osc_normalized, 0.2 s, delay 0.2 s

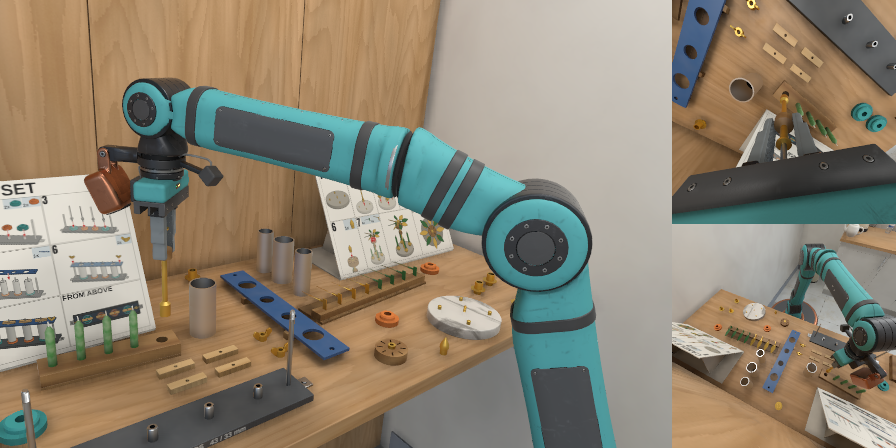R 745 267 192, 0 0 -100, -60 80 0, 25. Camera 56 700 517, 59 -74 -32, -77 -64 8

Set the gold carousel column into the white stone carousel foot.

[-0.153, -0.252, 0.011, 0.000, 0.001, 0.203, 1.00]
